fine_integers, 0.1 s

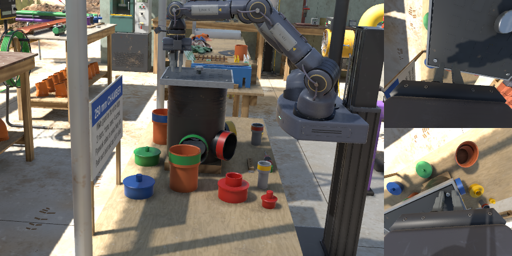R 644 -121 1071, 0 0 -100, -36 -93 0, 18. L 610 111 1096, -2 8 -100, -99 -13 1, 18. Base. Camera 467 1897 1420, 4 -95 -30, -100 -5 4
64392,-12124,107091,30894,-5679,2,1838,61011,11129,109553,-23256,20473,1048,1787,0,0,0

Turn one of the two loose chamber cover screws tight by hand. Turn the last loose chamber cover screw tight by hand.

64484,-12185,106929,30878,-5757,25,1840,62297,11175,109457,-25992,17140,651,1787,4,9,4
